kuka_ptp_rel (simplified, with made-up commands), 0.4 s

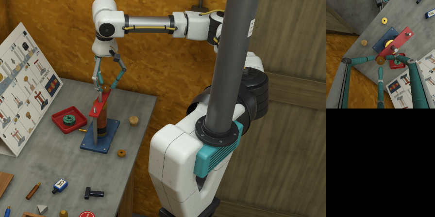R joints 76 52 -79 102 81 -92 6, 586 -287 1010, 0 0 -100, 73 68 0, 38, tips 0 -25 200, 22 12 200, -22 13 199. Torso joints 465. Base. Camera -365 636 2078, 45 -60 -66, -76 -65 8

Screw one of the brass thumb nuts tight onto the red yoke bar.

PTP_REL {A1 1.16, A2 0.08, A3 -1.41, A4 -0.11, A5 0.71, A6 0.59, A7 -44.81}
GRIP(37.9)
SET_torso({t1 -0.8})
